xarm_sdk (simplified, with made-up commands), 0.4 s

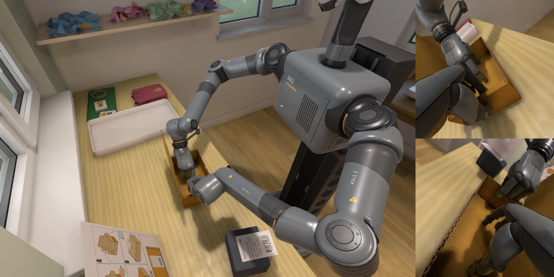R 498 -97 18, 2 1 -100, -1 100 1, 54, tips 16 -2 124, 28 94 125, 6 44 74, -13 41 65. L 481 36 45, 2 -1 -100, -16 99 -2, 0, tips 16 -34 123, 24 -53 121, 6 -45 61, -14 -43 56. Base. Camera 565 489 783, -19 -70 -69, -96 28 -2
right.set_servo_cartesian([498.3, -97.3, 17.9, 179.6, 0.9, -179.7])
right.set_gripper_position(480)
right.move_thumb(16.1, -1.8, 123.9)
right.move_index(27.9, 94.4, 125.2)
right.move_middle(5.6, 43.5, 73.6)
right.move_ring(-13.2, 40.5, 65.3)
left.set_servo_cartesian([480.6, 36.1, 45.4, -179.1, 0.9, -170.5])
left.set_gripper_position(0)
left.move_thumb(15.6, -33.9, 122.9)
left.move_index(24.1, -52.9, 121.0)
left.move_middle(5.6, -44.7, 61.0)
left.move_ring(-13.6, -42.8, 56.2)
base.move(0.0, 0.0, 0.0)

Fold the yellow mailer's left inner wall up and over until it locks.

right.set_servo_cartesian([497.8, -100.8, 3.7, 180.2, 0.1, -179.4])
right.set_gripper_position(487)
right.move_thumb(16.7, -2.6, 123.8)
right.move_index(27.9, 95.2, 125.2)
right.move_middle(5.6, 43.7, 73.4)
right.move_ring(-13.2, 40.5, 64.7)
left.set_servo_cartesian([481.3, 34.2, 24.9, -179.9, -0.1, -170.9])
left.move_thumb(18.9, -55.9, 115.3)
left.move_index(23.2, -44.5, 117.7)
left.move_middle(5.6, -44.5, 63.5)
left.move_ring(-13.5, -42.9, 56.2)
